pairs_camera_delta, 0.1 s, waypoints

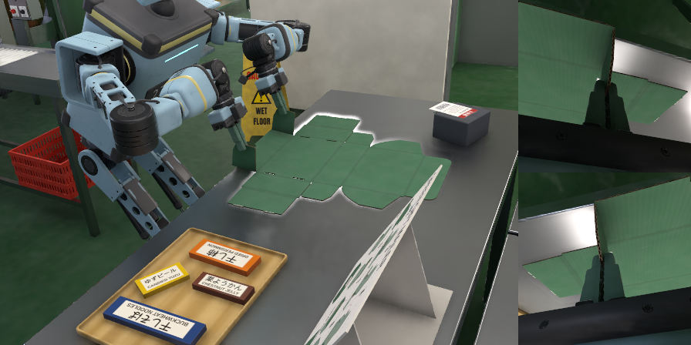R -46 -74 1461, 39 87 30, 47 -47 75, 2. L 75 -192 1654, 38 88 29, 46 -45 76, 2. Base. Camera 710, -8 -87 -48

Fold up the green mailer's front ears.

R: position x=+16 y=-1 z=-12 rotation rx=+5.4 ry=-5.5 rz=+9.7 grip=-2 | L: position x=+17 y=-2 z=-9 rotation rx=+6.5 ry=-5.7 rz=+9.2 grip=-2 | base forward=+0 left=+0 turn_left=+0.0
